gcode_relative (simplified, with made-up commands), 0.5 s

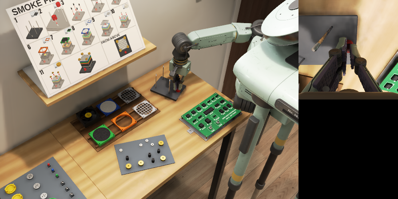R 578 34 52, -1 -1 -100, -93 -36 1, 5. Base. Camera -254 884 1164, 54 -44 -71, -62 -78 1

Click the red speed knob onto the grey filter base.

G91 G1 X0.3 Y0.1 Z-11.2 A0.0 B0.0 C0.0 S7.0
